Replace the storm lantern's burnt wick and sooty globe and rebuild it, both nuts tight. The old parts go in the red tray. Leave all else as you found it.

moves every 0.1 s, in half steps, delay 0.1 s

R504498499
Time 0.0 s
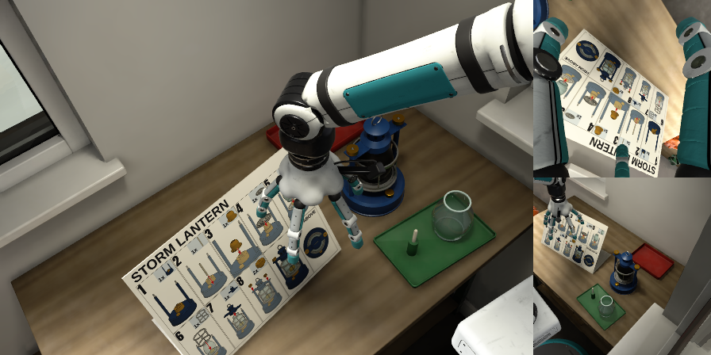C552 R500682369500600500413500450158t500410647i585472647m553573647r447573647l415472647e583572333

R507498508500508500500t500504500i496501500m498497500r502497500l504501500
R509498522500522500500t500507500i493502500m496494500r504494500l507502500
R513498536500538500500t500510500i491503500m494492500r506492500l509503500
R515500544500552500500t500510500i490503500m494492500r506492500l510503500
R515500546500562500500t500509500i490503500m494491500r506491500l510503500
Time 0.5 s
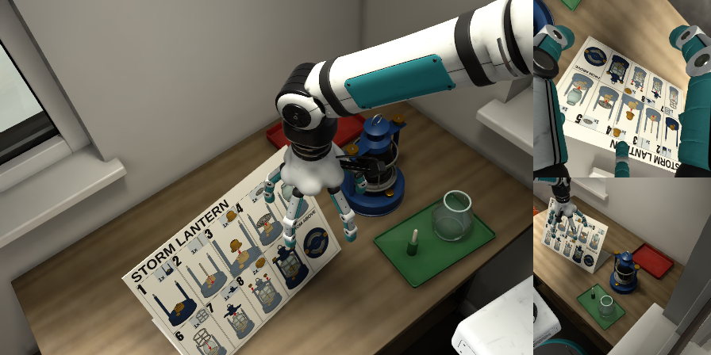C552 R502682374500600500405500470146t500419647i577475647m548566647r452566647l423475647e583572334

R515498544500566500500t500506500i490504500m494491500r506491500l510504500
R514498542501568502500t500505500i496501500m498497500r502497500l504501500
R514498540502570501500t500505500i496501500m498497500r502497500l504501500
R514498540502570499500t500500501i495502500m497496500r503496500l505502500
R514498540500568500500t500511501i476508499m485479499r515479499l524508499
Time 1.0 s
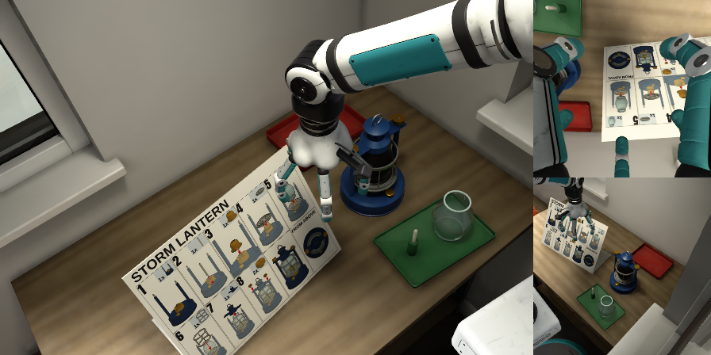C552 R505682386500600500406500533126t500429647i567478647m542557647r458557647l433478647e583573338

R514498540500568500500t500499500i499501500m499499500r501499500l501501500
R514498542500568500500t500501499
R515498544500566500500t500499499i509497500m505508500r495508500l491497500
R517500545500562500500t500501499i505498499m503504499r497504499l495498499
R514498542500552500500
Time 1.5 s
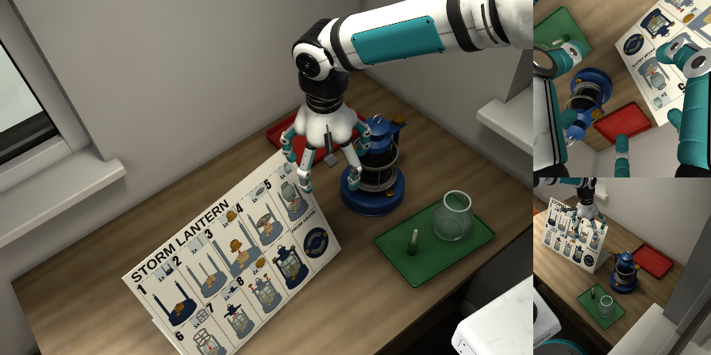C552 R508682398500600499444501583118t500432647i563480647m539554647r461554647l437480647e581575343

R512498534500538500500
R511498522502522499500
hold
R504498501501502502500
hold
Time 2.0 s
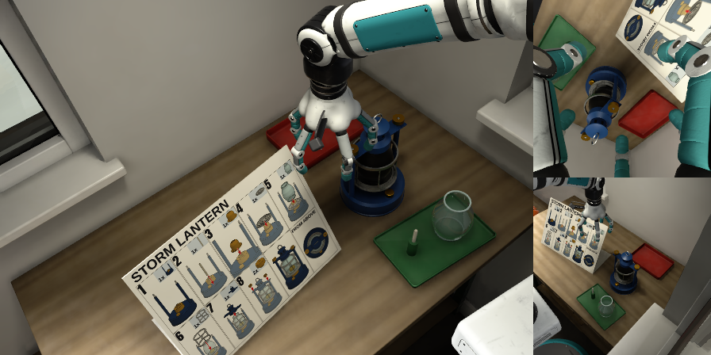C552 R510682405500600500466500594119t500432647i565479646m540555646r460555646l435479646e580576346

Rt500503500i499500500m499500500r501500500l501500500
R502498501500504500500t500507500i496501500m497497500r503497500l504501500
R506500505500510500500t500510500i493503500m495494500r505494500l507503500
R509504510500516500500t500510500i490503500m494491500r506491500l510503500
R510506512500524500500t500507500i489504500m494491500r506491500l511504500
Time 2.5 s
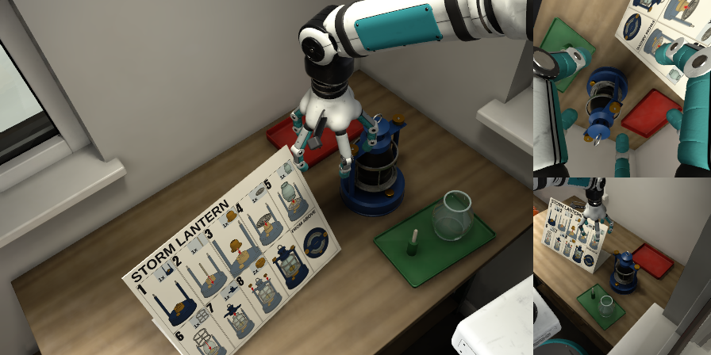C552 R510683406500600500472500596108t500440647i560480646m537551646r463551646l440480646e581576346

R510506514500530500500t500504500i489504500m493490500r507490500l511504500
R510506514502536499500t500504500i489504500m493490500r507490500l511504500
R511506516502540499500t500506500i489504500m493490500r507490500l511504500
R511506516500542500500t500509500i489503500m493490500r507490500l511503500
R512506513500542500500t500511500i489503500m493491500r507490500l511503500
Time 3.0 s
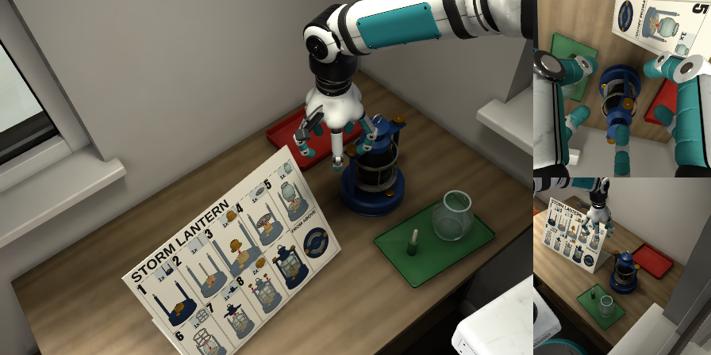C552 R512685410500600500504500600079t500449647i544486647m527537647r473537647l456486647e580576348

R510506512500542500500t500511500i489503500m493490500r507490500l511503500
R510506512501542502500t500511500i489504500m493490500r507491500l511504500
R510506514501542502500t500511500i489504500m493490500r507491500l511504500
R510504512500542500500t500511500i489504500m493490500r507490500l511504500
R510504512500542500500t500511500i489504500m494492500r506491500l511504500
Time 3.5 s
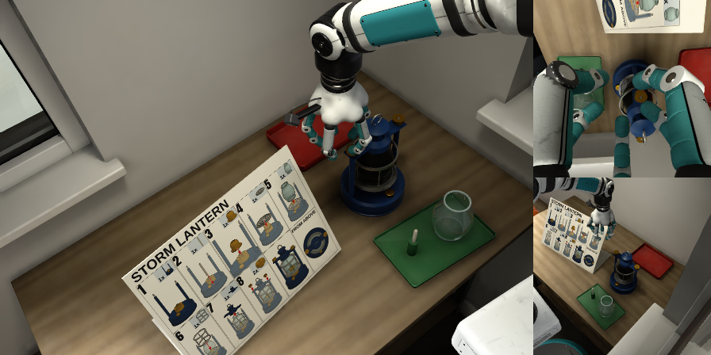C552 R514687413500600500543500590045t500466647i529491647m517523647r483524647l471491647e580577350

R510504512500542500500t500511500i495502500m497496500r503495500l505502500
R510504512500542500500t500505500i495501500m498497500r502497500l505501500
R509504510500542500500t500505500
R509504510500542500500t500503498i493502497m496495497r504495497l507502497
R510504512500542500500t500510495i485505492m490487492r510487492l515505492
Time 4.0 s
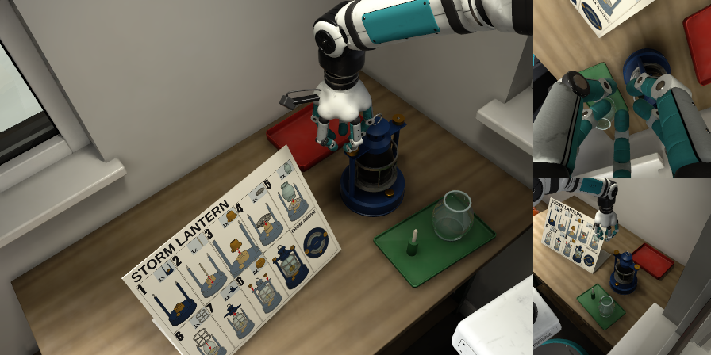C552 R516689417500600499575500566027t500478647i520493647m512517647r488517647l480493647e579578352

R510506512502542499500t500501499i498501499m499498499r501499499l502501499
R507506510502542499500t500505498i494502497m496495497r504495497l506502497
R509504510501542502500t500507496i491503494m494492494r506492494l509503494
R510504512501542502500t500510495i487504492m492489492r508489492l513504492
R510506512500542500500t500495503i509498504m505507504r495507504l491498504
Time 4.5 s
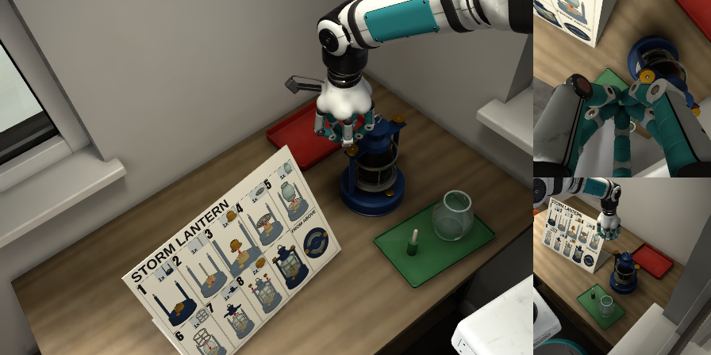C552 R518691420500600500595500531006t500486642i509496641m506508642r494508642l491496641e579579354

R510506512500542500500t500493505i511498506l489498506
R510504512500542500500t500494504i510498505l490498505
R510504512500542500500
R510506512500542500500
R510506514500542500500
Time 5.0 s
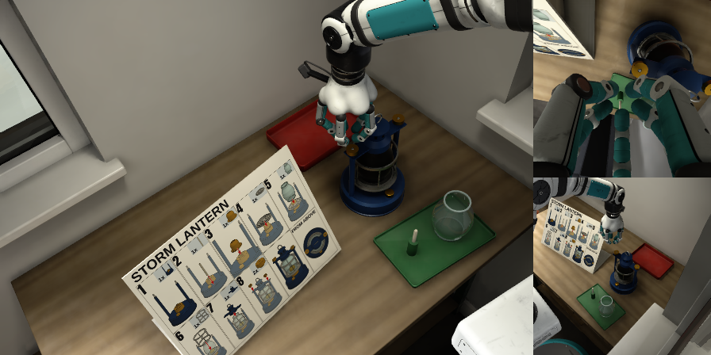C552 R519693424500600500600500491023t500480647i518494646m511516646r489516646l482494646e578580356

R511506516500542500500
R511506516500540500500
R510506514500540500500
R510506514500536500500
R510506514502530499500
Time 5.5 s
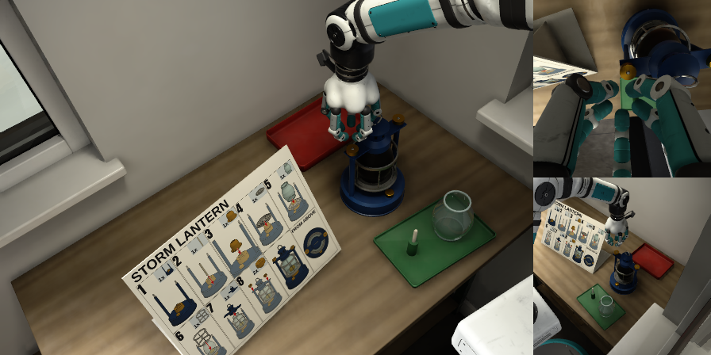C552 R521695428500600499589500454023t500480647i519494646m511516646r489516646l481494646e578582359

R510504512502522499500
R509502508501516502500
R506502505501510502500
hold
hold
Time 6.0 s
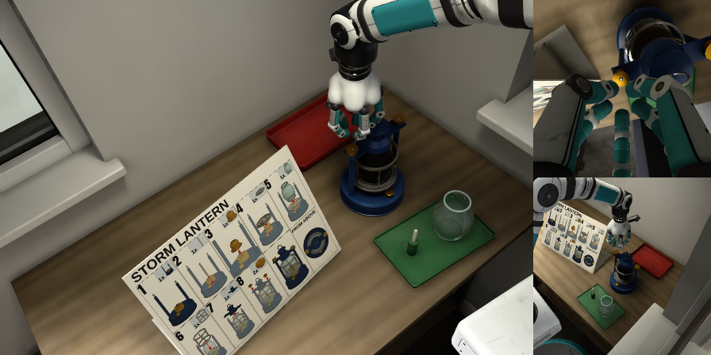C552 R523697430500600500580500440023t500480647i519494646m511516646r489516646l481494646e578583361

hold
hold
R504496499
R506496498
R506496498
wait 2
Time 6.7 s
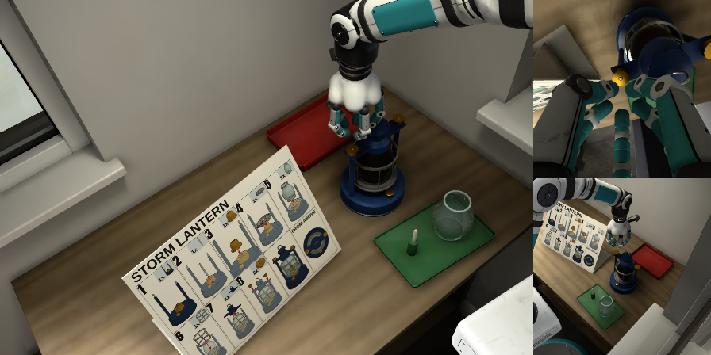C552 R523696430500600500580500440023t500480647i519494646m511516646r489516646l481494646e578582361

R504502499t500501500
R501524496505500494500t500504500i497501500m498498500r502498500l503501500
R500550494507500488500t500505500i496501500m498497500r502497500l504501500
R498562494505498490500i496501500r503496500l504501500
R501560498503492497500t500503498i495501498m497496498r503496498l505501498
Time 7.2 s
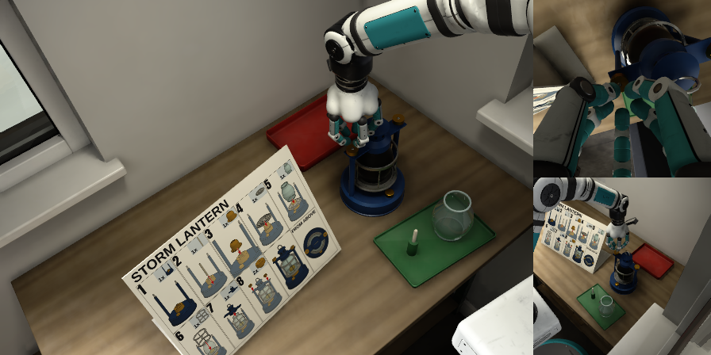C552 R523704429505600503580498440018t500484647i516495647m510514646r490514646l484495647e575584362

R504542499499456498500t500501500i499500500m500499500r500499500l501500500
R504524499495416497500m499499500r500500501
R504516499495398497500t500498501m501502501r499501501l495499503
R506516498494396495500t500501499i496501498m498497498r503497498l499500500
R506516498494396493500t500504497i491503495m495494495r505493495l504501498
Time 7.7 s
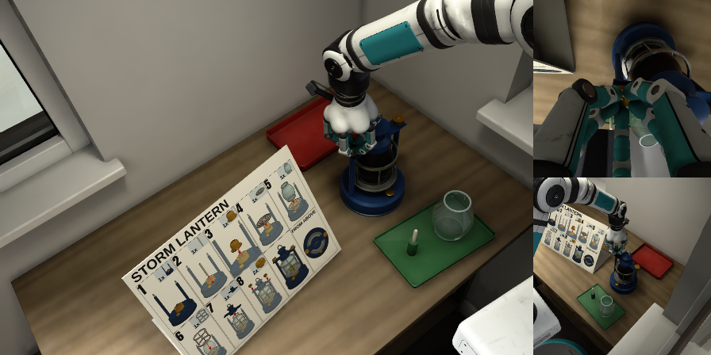C552 R523710430505600505600495498013t500487645i515495646m509512646r491512646l489496644e573587365

R506514498492396494500t500506497i489504494m494491495r507491494l506502497
R505514496492398494500m495492495l506502497
R507514496493398496500
R508514498494398495500
R508512498494398493500
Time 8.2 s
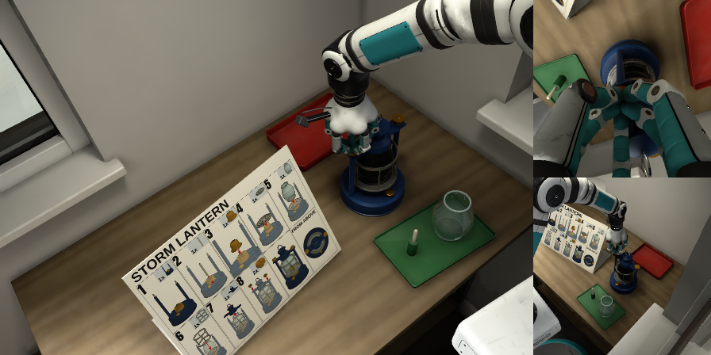C552 R522710430505600505559494581007t500488644i513496645m503506641r489512646l491498642e573587364

R508510498494396493500
R508510500492396494500
R508510500492398494500
R508510500494398493500
R508510500494396493500
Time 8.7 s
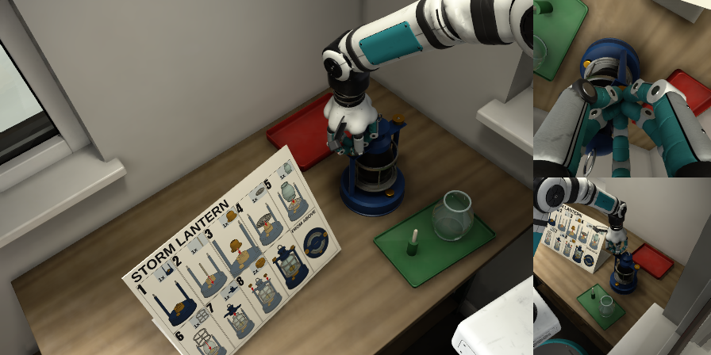C552 R522710429505600504468498595007t500488645i513496645m503506641r489512646l491498642e573587364

R506510500494396493500
R506510500494398495500
R506510500494398495500
R506510500494396493500
R506510500494396493500
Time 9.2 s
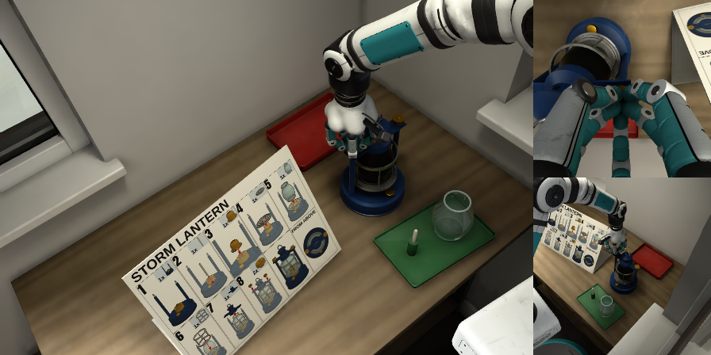C552 R522710429505600504404503527007t500487645i514496645m503505641r489512646l492498642e573587364

R506510500494398495500
R506510500494398495500
R504510501494396493500
R504510501494396493500
R506510498494398495500
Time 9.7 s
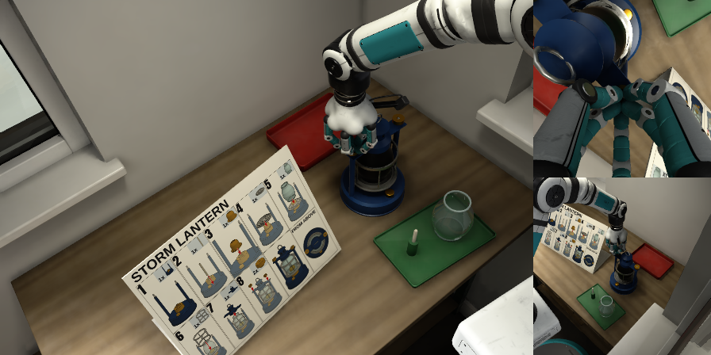C552 R523710429505600504423506436007t500487645i514496646m504505641r490512645l492498642e573587365

R506510498494398495500
R506510498494396495500
R506510498494396493500
R506510498494398493500
R506510498494410495500
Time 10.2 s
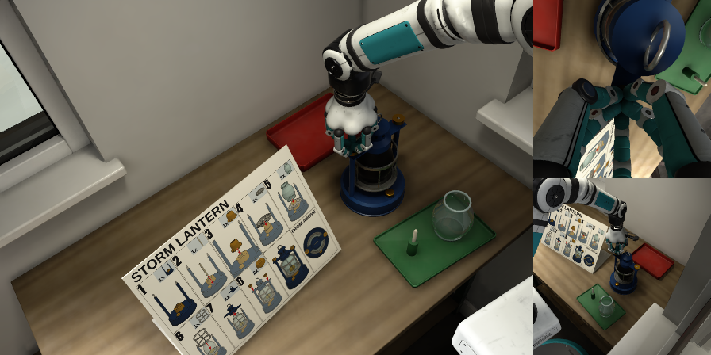C552 R523710430505600504508504400006t500488645i514496646m504505641r491512645l492498642e573587364

R506510498497448497500
hold
hold
R506498498501542502500i489503493
R506486498503586503500t500503498i491503494m500500501r506492495l502500499
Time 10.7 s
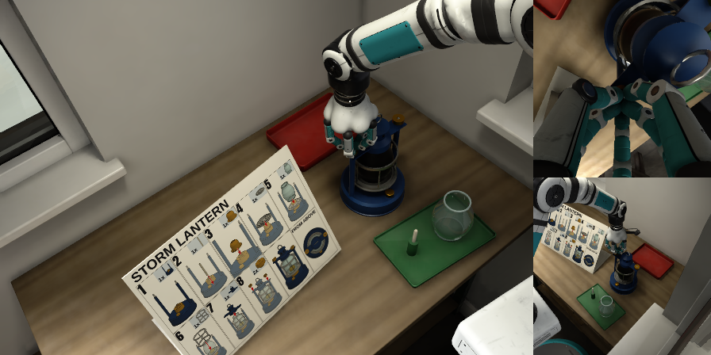C552 R523710430505600504536502407006t500488645i514495646m504505641r491513646l492498642e573587364

R504484499505602503500t500499500i496502498m503504503r502496498l497498502
R502488499507604504500t500495502i503499501m506508505r498501501l493497504
R501496498506604505500t500496502i502500501m505506504r499501501l494497503
R502500499506604505500t500501499i497501498m500500501r502497498l501500500
R502502501506604505500t500499501i501500501m501502502r499501501l498499502
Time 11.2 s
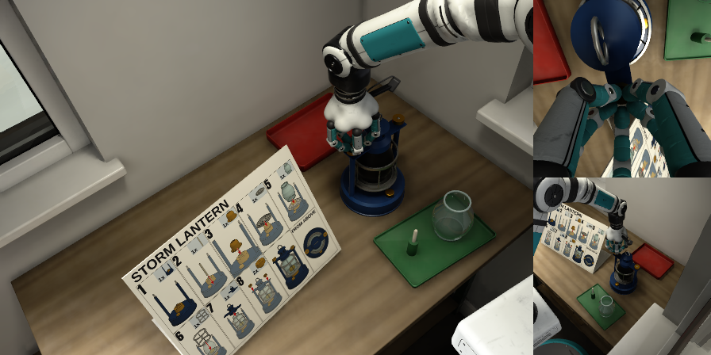C552 R523708429505600504444506417013t500485646i513495645m508511645r491512646l486496645e573586363

R504500499506602505500t500502500i497501499m498498499r502497499l503501499
R504498499506602505500t500505498i494502496m496495496r504494496l506502496
R502498499506604505500t500499501i502500501m501502501r499501501l499500501
R502498499506604505500t500498501i503499502
R504500499506602505500m502503502r498503502
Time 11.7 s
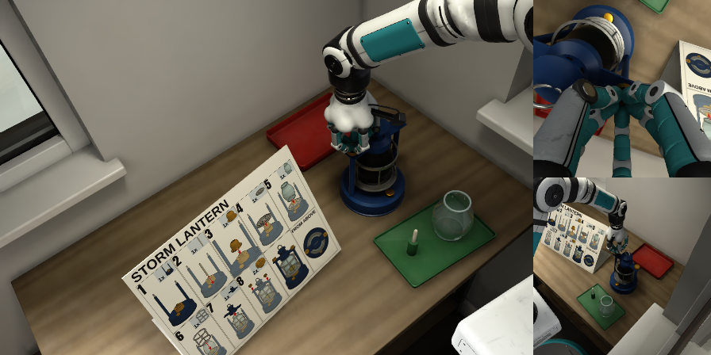C552 R523708429505600504400505500010t500487646i512496645m507510645r492510645l488496645e573586364

R504498499506602505500
R502498499506604505500
R502498499506604505500
R504498499506604505500
R504498499506602505500
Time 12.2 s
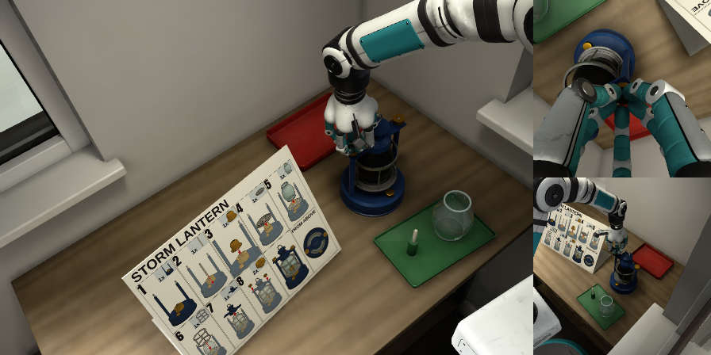C552 R523708429506600504444500583013t500485646i514495646m508512646r491512646l486496647e573586364

R502498499506602505500
R502498499506604505500
R504498499506604505500
R504500499506602505500
R502500499506602505500
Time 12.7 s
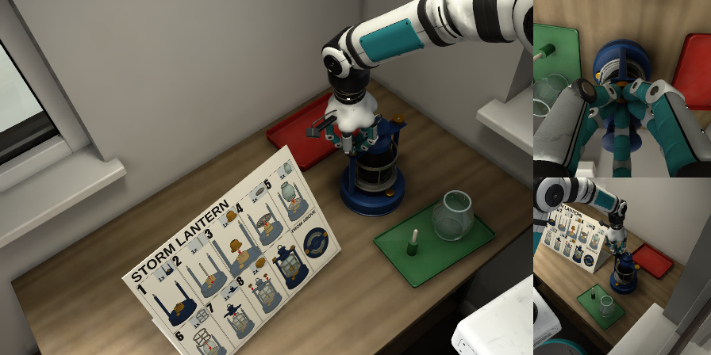C552 R523708429506600504528494596013t500485646i514495646m508512646r491512646l486496647e573586364

R502498499506604505500
R504498499506604505500
R504498499506602505500
R504500499507602504500
R502502499507604504500
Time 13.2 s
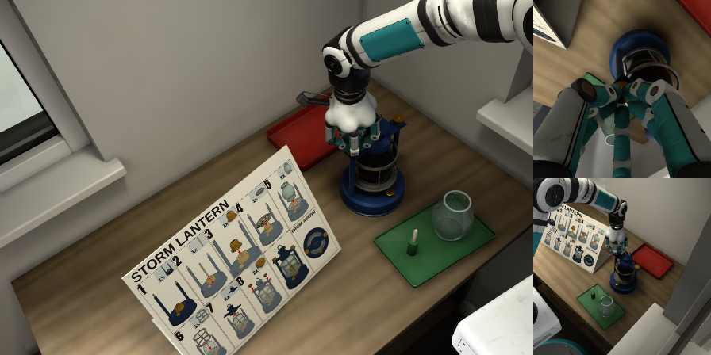C552 R523709429506600504598494521013t500485646i514495646m508512646r491512646l486496647e573586364

R501506498503564503500
R502512499498482501500
R504514499497420497500
R506514498494398495500
R506514498494394493500
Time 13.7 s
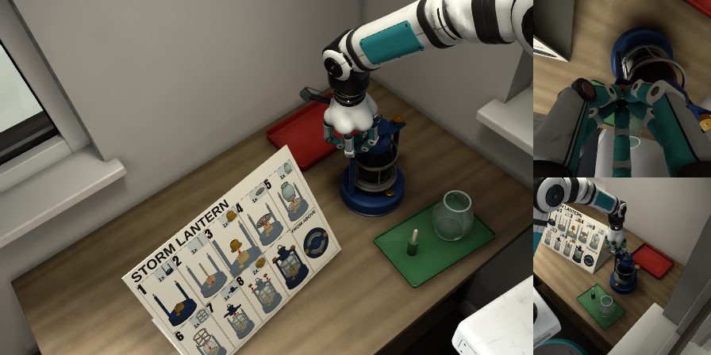C552 R522710429505600505598494521014t500485646i513497646m509513647r491512646l486496646e573587364

R506514498494394493500
R506514498492394494500i502498502
R506512498492394494500t500499501i502497502
R506512498494394495500i503496503
R506514498494394495500
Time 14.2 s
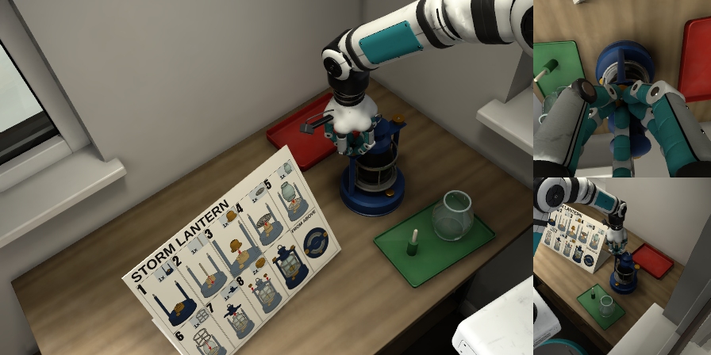C552 R522710429505600504537494593014t500485646i512497645m509513647r491512646l485495647e573587364

R506514498494396493500i504496504
R506514498494396493500i505495504
R508514498494394493500
R508514500494394493500i507494505
R508514500494394493500l501502499
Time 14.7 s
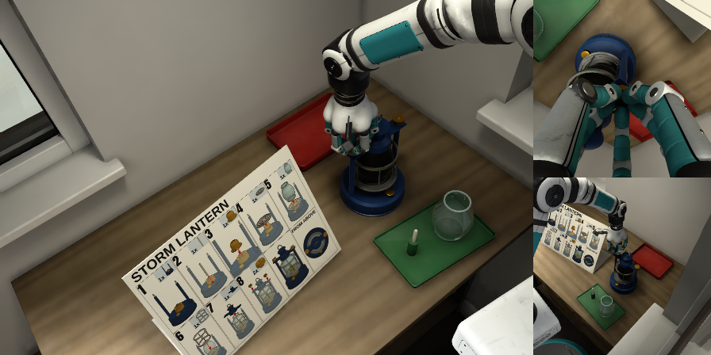C552 R522710429505600504444499583014t500485647i511497645m509513647r491512646l485494647e573587364

R508514500494394493500i508494506
R508514498494394493500i509493506l502502499
R506512498494394493500i510492506
R508512498494394495500i511490506l501501499
R508512498494394495500i512490507
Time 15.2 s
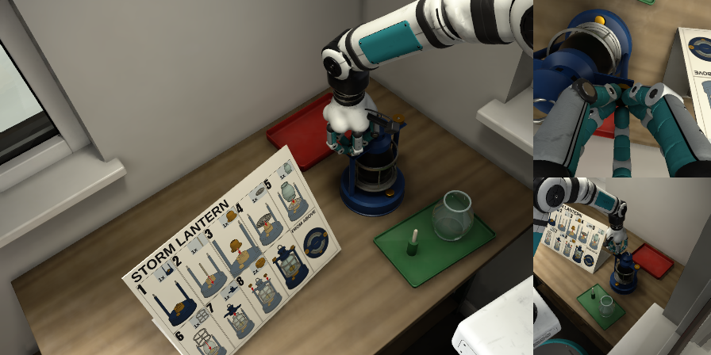C552 R522710430505600504400505500014t500485647i510499644m508513647r491512646l486496647e573587364

R508512498496394493500i513489507
R508512498496394493500i513489507
R508512500494394495500i514488507l501500500
R508512500494394495500i515487508
R508512500494394495500m500499500
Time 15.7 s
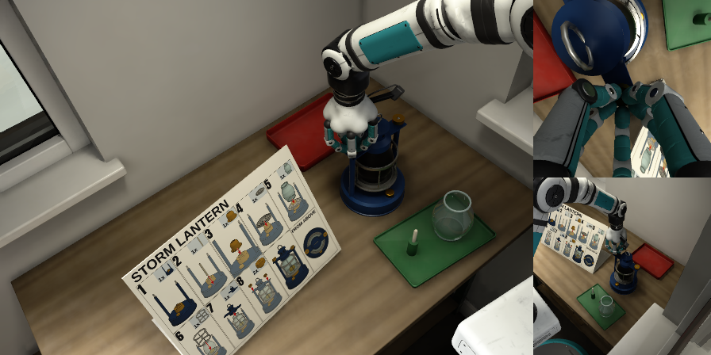C552 R522710429505600504444506417014t500485647i511498645m509513647r491512646l486496646e573587364

R506512500494394495500i515487508l501499500
R506512500494394495500i516488507
R506512500494398495500t500499500i516487507l500499500
R506514500497430497500i517488507
R507514502499470498500l500499500
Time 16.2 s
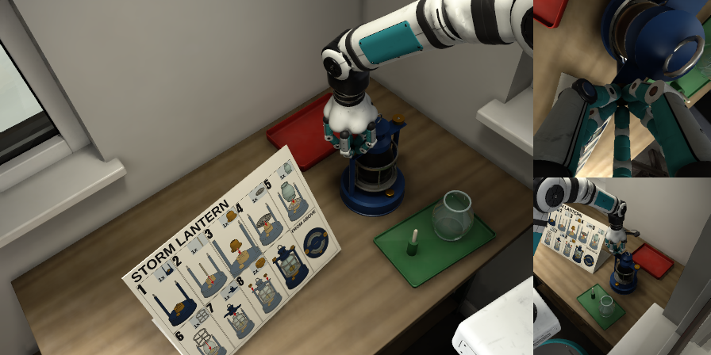C552 R522709429505600504533502406014t500485647i513495646m509512647r491512646l486496646e573587364

hold
Ri517489507
R504512501498502501500i517489508l500498501
R504502501501534502500
R507490502503574503500i517490508
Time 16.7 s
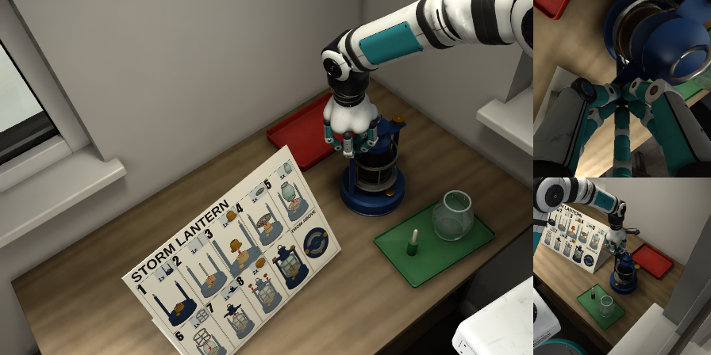C552 R522709429506600504535502406014t500484647i514494646m509512647r491512646l486495647e573587364

R506486500506596505500t500501500i508497503
R506490500506602505500i505499501l500501500
R504498499506604505500i501501500
R502500499506604505500i491508495
R501502498506604505500i490509495
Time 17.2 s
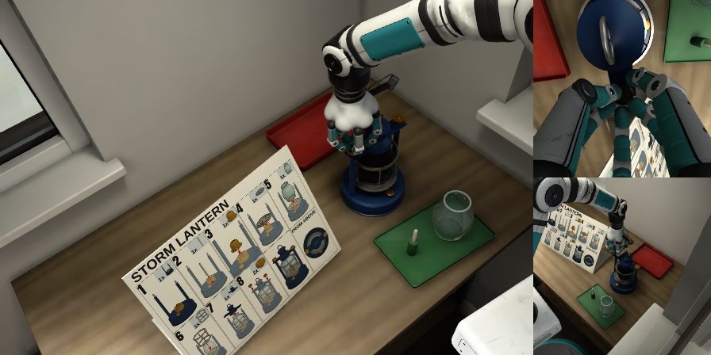C552 R523708430506600504448507415014t500485647i525486652m509512647r491512646l485495647e573586364

R504500499506604505500i491507495
R504500499506602505500i495503497
R502498499506602505500
R502498499506602505500
R502498499506604505500
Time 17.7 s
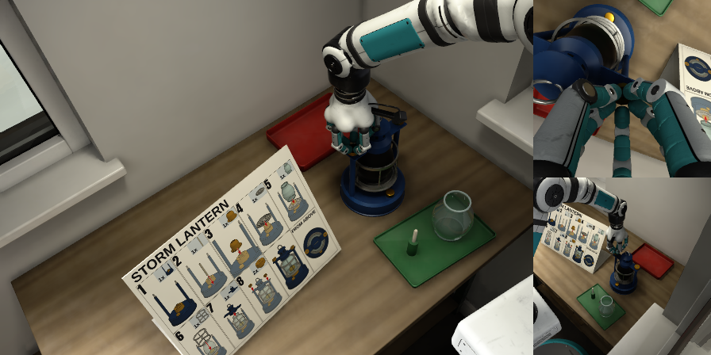C552 R523708429506600504400506496014t500485647i515495647m509512647r491512646l485495647e573586364

R504498499506604505500
R504498499506602505500
R504498499506602505500
R502498499506604505500
R502498499506604505500
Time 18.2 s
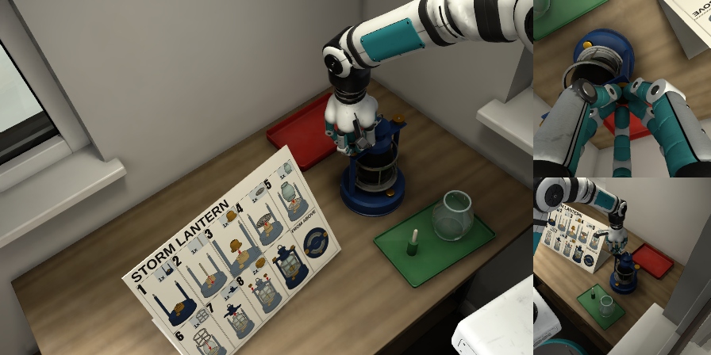C552 R523708429505600504441500580014t500485647i515495646m509512647r491512646l485495647e573586364

R502500499506602505500
R504500499506602505500
R504498499506604505500
R504498499506604505500
R502498499506604505500
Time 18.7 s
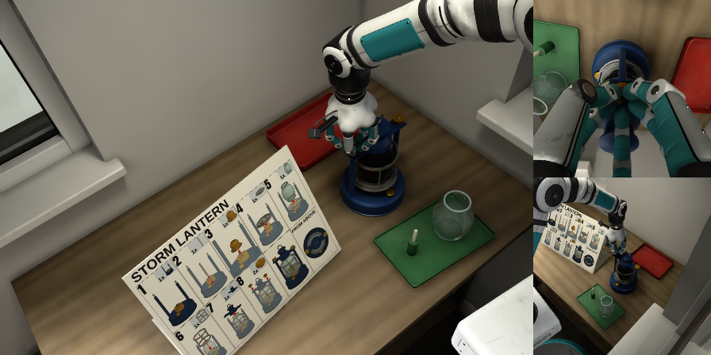C552 R523708429505600504534495594014t500485647i515495646m509512647r491512646l485495647e573586364

R502498499506602505500
R502498499506602505500
R504498499506604505500
R504500499506604505500
R504502499505602503500
